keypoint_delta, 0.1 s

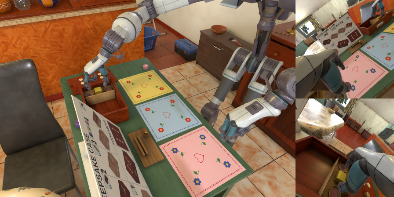R -267 607 780, -4 100 -2, -91 -4 -41, 39, tips 21 17 153, 21 99 155, 9 54 93. L 305 541 408, -1 100 1, 95 0 31, 32, tips 21 -22 153, 22 -95 155, 8 -55 93. Base. Camera 695, 0 67 74, 100 0 0

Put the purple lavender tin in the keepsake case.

R496467482493499506508500496t500500500i500500500m500500499 L500500500505500501496500498t499500500i500499500m500500500
